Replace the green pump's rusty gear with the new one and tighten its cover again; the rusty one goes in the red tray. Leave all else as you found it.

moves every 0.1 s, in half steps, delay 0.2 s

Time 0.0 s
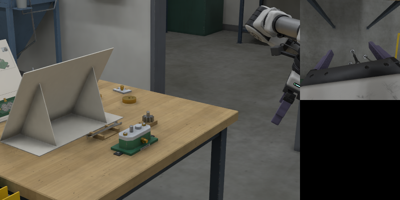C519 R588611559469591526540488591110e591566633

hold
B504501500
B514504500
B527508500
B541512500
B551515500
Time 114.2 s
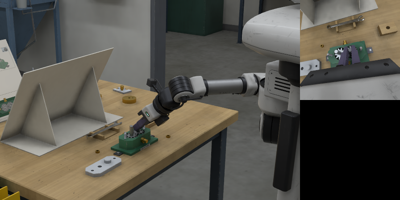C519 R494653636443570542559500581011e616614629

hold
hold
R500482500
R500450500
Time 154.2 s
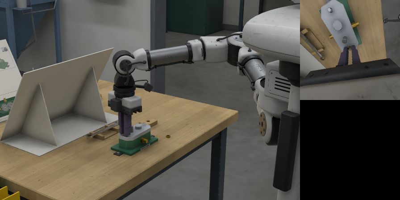C519 R485653621500600500568500426016e574585628

R502498501500494500500
R502498501500456500500
R500500500500414500500e502526508
R500502500500394500500
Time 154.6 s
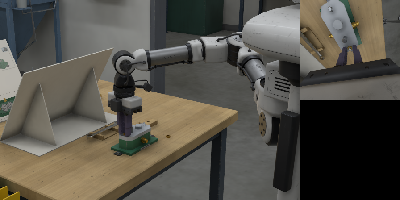C519 R485653621500600500571500430019e574585628

R500500500500390500500
R499500502502388501500
R500500500502388501500
R500500500500390500500
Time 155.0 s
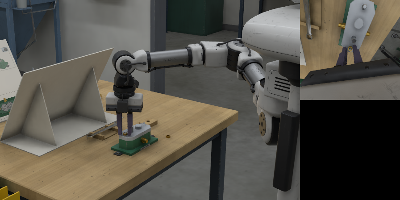C519 R485653621500600500600500498019e574590630

R500500500500390500500
R500500500500388500500
R500500500500388500500
R500500500500390500500
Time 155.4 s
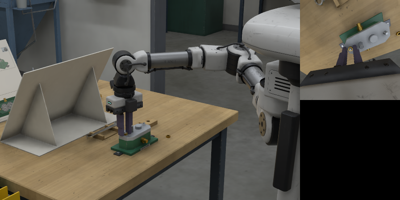C519 R485653621500600500570500571019e574594631

R500500500500390500500
R500500500502388501500
R500500500502388501500
R500500500500388500500
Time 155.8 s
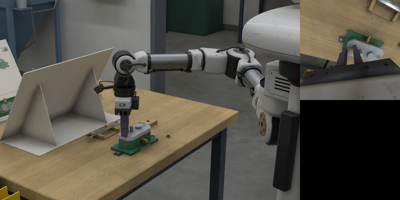C519 R485653621500600500498500600019e574597631

R500500500500390500500
R500500500500390500500
R500500500500388500500
R500500500500388500500
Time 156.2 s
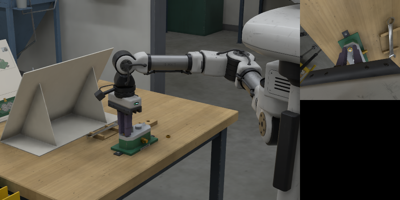C519 R485653621500600500426500568019e574600632

R500500500500390500500
R500500500500390500500
R500500500502388501500e499518502
R500500500502388501500
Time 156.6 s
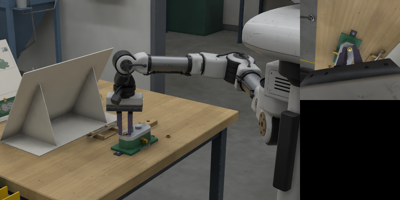C519 R485653621500600500400500494019e574602632

R500502500500390500500
R500500500500390500500
R500500500500396500500
R500500500500432500500
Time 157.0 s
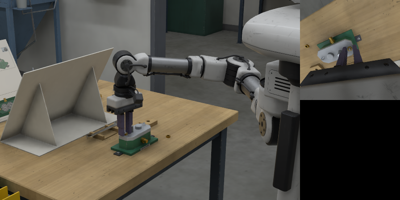C519 R485653621500600500435500424019e574605632

hold
hold
R500500500500500500481
hold
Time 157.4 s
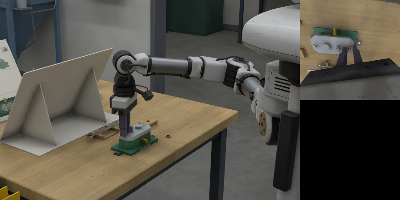C519 R485653621500600500470500404019e574606632

hold
hold
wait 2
R500500500500508500500
R500500500500544500500
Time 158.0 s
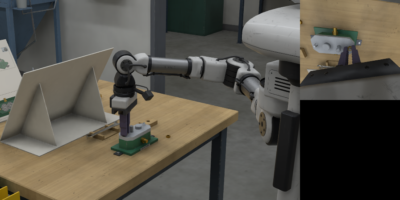C519 R485653621500600500471500404012e574606632

R500500500500584500500
R499500497500604500500
R499500497500608500500
R499500497498608499500
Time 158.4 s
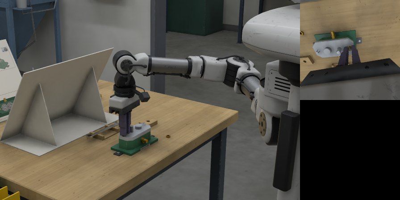C519 R485653621500600500443500418012e574605632

R499500497498608499500e500500500
R499500497498610499500
R499500497497610501500
R498500496499608502500
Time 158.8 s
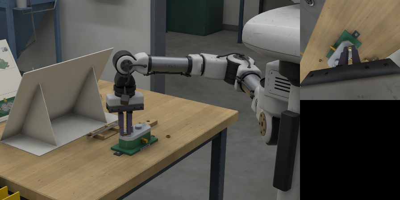C519 R485653621500600500402500482012e574603632

R498500496499608502500
R497500498499608502500
R497500498497608501500
R497500498497610501500
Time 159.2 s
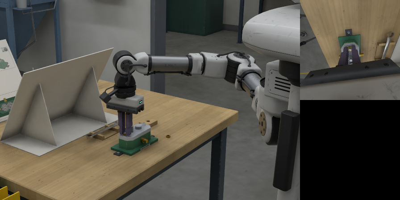C519 R485653621500600500418500557012e574601632

R497500498499610502500
R497500498500608500500
R497500498500608500500
R497500498499610502500e497492498
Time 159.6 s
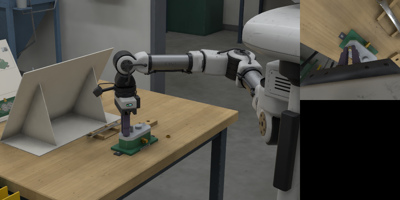C519 R486653621500600500483500599012e575598631

R496500500499610502500
R496500500499608502500
R496500500499608502500
R496500500499608502500
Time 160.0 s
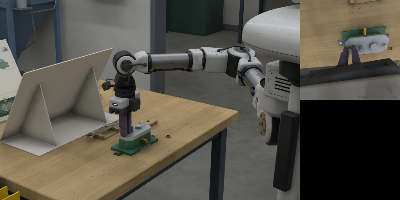C519 R485653621501600500558499581012e575596631

R497500501499610502500
R497500501499610502500
R497500501499602502500
R497500501500566500500
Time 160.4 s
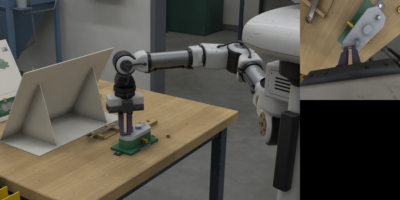C519 R485653621500600500599499516012e575592630

hold
hold
hold
R497500501499502502510
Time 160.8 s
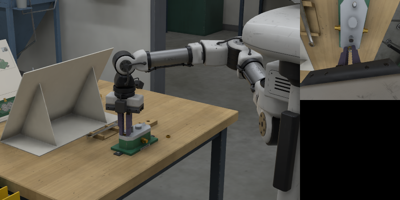C519 R485653621501600500595500469012e574589629

R497500501499502502508
hold
hold
hold
hold
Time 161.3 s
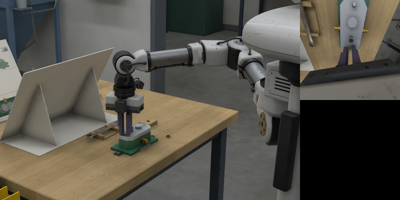C519 R485653621500600500595500468019e574589629

R502484501500488500500
R503456502500466500500e505494499
R516448512500438500505
R538468530502410501500
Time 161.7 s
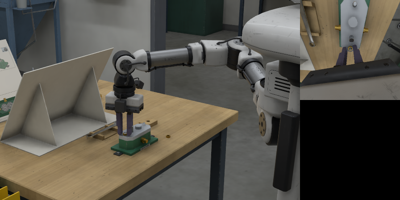C519 R485652621500600500596500471020e575588629

R556490543502394501500
R563500550500390500500
R565502551501390498500
R567504552501390498500
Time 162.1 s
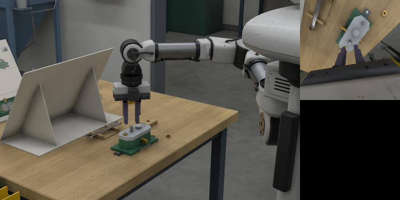C519 R492645626500600500596500529025e582590630

R567504552502388501500
R566502554500388500500
R563504550500388500500
R560510548500390500500
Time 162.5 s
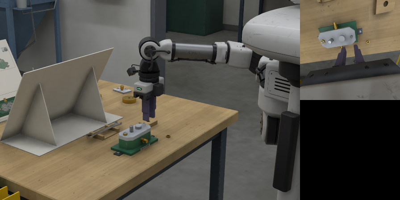C519 R506645637500600500546500589025e596595631

R549524539502390501500
R533542527503388499500
R518556513501398498500
R506556506501418498500
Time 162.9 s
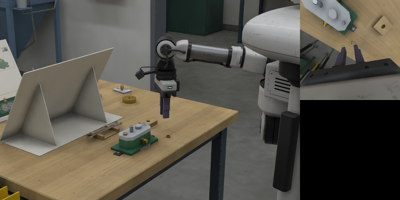C519 R518648646499600500468500595025e607601631

R501546503500446500500
R500534500500476500500
R500522500500494500500
hold
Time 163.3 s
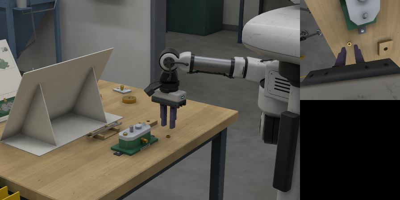C519 R521659648500600500420500560025e609608631

hold
hold
R501510498
R502520497
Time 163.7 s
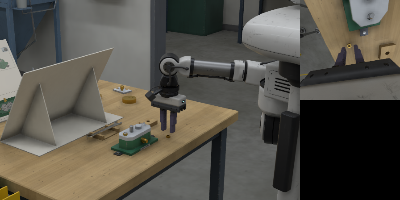C519 R521661648500600500419500558025e609609631

R502522497
R501516498
R500514500
R500514500
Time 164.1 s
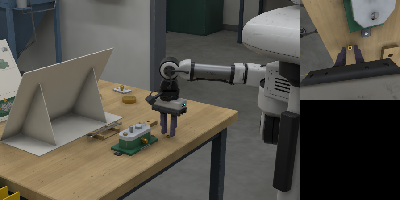C519 R521665647500600500419500558025e609610631

R498510499
hold
hold
R500500500
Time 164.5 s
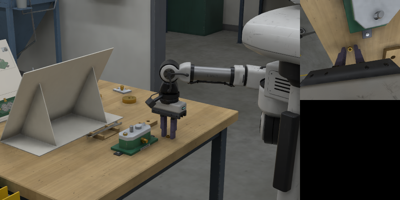C519 R521667647500600500419500558025e609612631

R500498500500500500475
hold
hold
hold
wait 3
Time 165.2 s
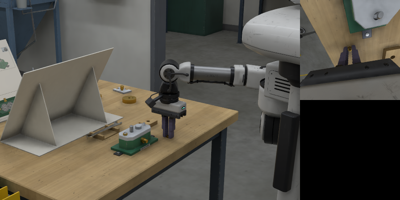C519 R521667647500600500419500558012e609611631

hold
R500468500502482501500
R500436500502460501500e498474499
R500410500500438500500e496466500
R495408497498422499500
R468424490500412500500
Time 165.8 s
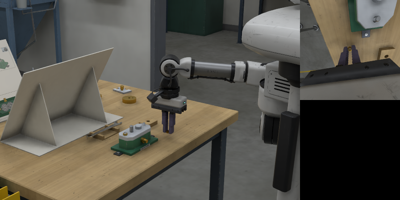C519 R521660648500600501412499547012e610609631

R441452481500410500500
R418476474501412498500e424462506
R413492471500418500500e421470504
R434508479502434501500e438490502
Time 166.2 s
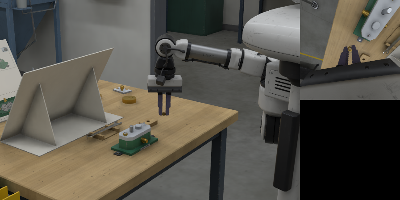C519 R515645646500600500401500488012e603602632

R459520487502452501500
R483524497500474500500
R494520499
R500512500
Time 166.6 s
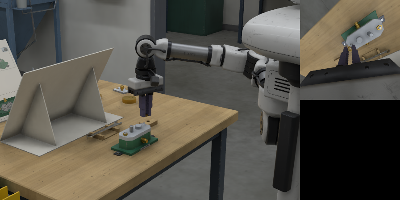C519 R501646641500600500418500443012e590599632

hold
hold
hold
R500506500
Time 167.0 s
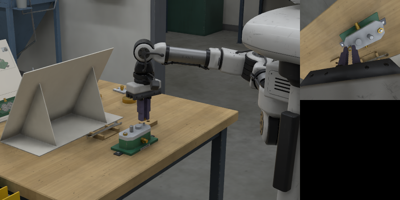C519 R500648641500600500420500440012e589601633

R499514502
R499516502
R500512500
R500510500
R502510501
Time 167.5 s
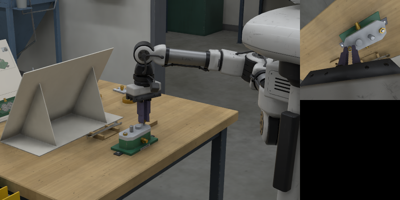C519 R500651641500600500420500440012e589602633

hold
hold
R499502502501544503500
R499502502499590502500
